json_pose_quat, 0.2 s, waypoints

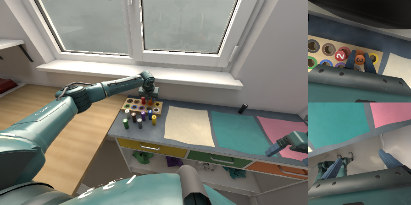R 400 -413 878, 0 0 -100, 0 -100 0, 110. L 626 184 835, 34 3 -94, 10 -100 0, 25. Base. Head 15 42. Camera 110 22 1300, 72 19 -67, 26 -97 0
{"right": {"position": [0.400, -0.413, 0.878], "rotation": [0.000, 1.000, 0.000, 0.000], "gripper": 0.110}, "left": {"position": [0.626, 0.184, 0.835], "rotation": [0.007, -0.984, -0.047, -0.171], "gripper": 0.025}, "base": [0.000, 0.000, 0.000], "head": [0.262, 0.732]}

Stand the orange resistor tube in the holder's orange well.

{"right": {"position": [0.399, -0.413, 0.878]}, "left": {"rotation": [0.009, -0.986, -0.043, -0.164], "gripper": 0.035}}
